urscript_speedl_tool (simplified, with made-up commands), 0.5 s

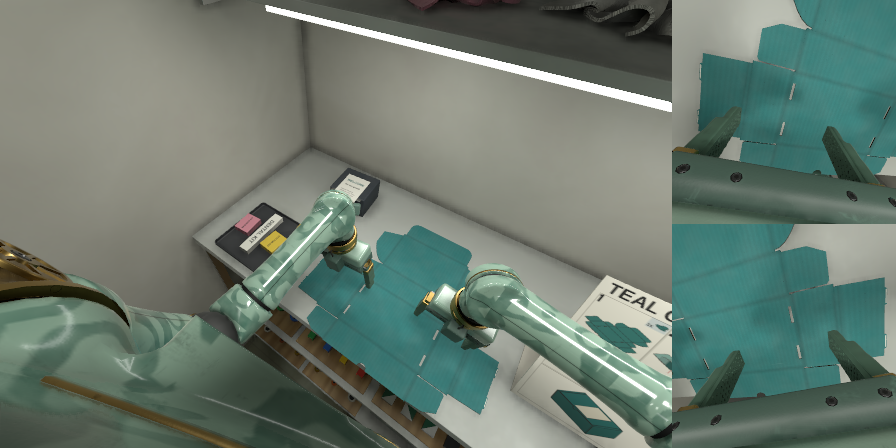R 218 602 235, -6 98 16, 80 15 -58, 99. L 33 607 365, 18 98 0, 81 -15 -57, 96. Base. Camera 1551, 0 76 65, 100 0 0

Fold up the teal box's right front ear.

right: speedl(in_tool([-0.009, -0.055, 0.139, 0.01, 0.01, 0.03]), a=5)
right: rq_move(254)
left: speedl(in_tool([-0.003, 0.048, 0.131, -0.01, -0.01, 0.02]), a=5)
left: rq_move(254)
set_base([0.000, 0.000, 0.000])
